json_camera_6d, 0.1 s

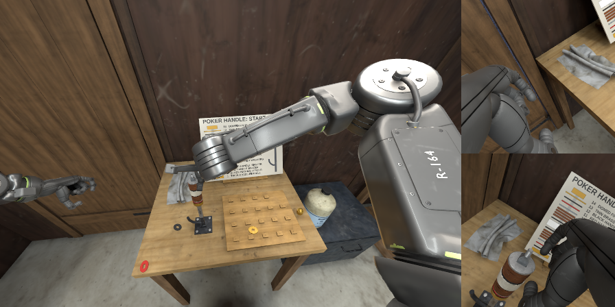R -95 80 462, -24 76 60, -12 -64 76, 24, tips 13 14 90, 13 64 92, 5 37 57, -8 34 51, -18 33 46. L -457 141 495, 34 75 57, -5 62 -78, 25, tips 13 -13 91, 14 -65 92, 5 -36 62, -8 -33 56, -18 -33 50. Base. Camera 621, 0 -78 -62
{"right": {"position": [-0.095, 0.080, 0.462], "rotation": [-0.963, -0.114, -0.243, -0.117, -0.637, 0.762], "gripper": 0.024, "thumb": [0.013, 0.014, 0.090], "index": [0.013, 0.064, 0.092], "middle": [0.005, 0.037, 0.057], "ring": [-0.008, 0.034, 0.051], "little": [-0.018, 0.033, 0.046]}, "left": {"position": [-0.457, 0.141, 0.495], "rotation": [0.938, -0.241, -0.249, -0.049, 0.621, -0.782], "gripper": 0.025, "thumb": [0.013, -0.013, 0.091], "index": [0.014, -0.065, 0.092], "middle": [0.005, -0.036, 0.062], "ring": [-0.008, -0.033, 0.056], "little": [-0.018, -0.033, 0.050]}, "base": [0.000, 0.000, 0.000]}

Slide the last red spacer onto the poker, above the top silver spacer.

{"right": {"position": [-0.079, 0.052, 0.441], "rotation": [-0.951, -0.052, -0.303, -0.204, -0.633, 0.747], "gripper": 0.024, "thumb": [0.013, 0.014, 0.090], "index": [0.013, 0.064, 0.091], "middle": [0.005, 0.037, 0.061], "ring": [-0.008, 0.034, 0.053], "little": [-0.018, 0.033, 0.047]}, "left": {"position": [-0.457, 0.141, 0.494], "rotation": [0.938, -0.240, -0.249, -0.049, 0.621, -0.783], "gripper": 0.026, "thumb": [0.013, -0.013, 0.091], "index": [0.014, -0.065, 0.092], "middle": [0.005, -0.037, 0.061], "ring": [-0.009, -0.033, 0.056], "little": [-0.018, -0.033, 0.050]}, "base": [0.000, 0.000, 0.000]}
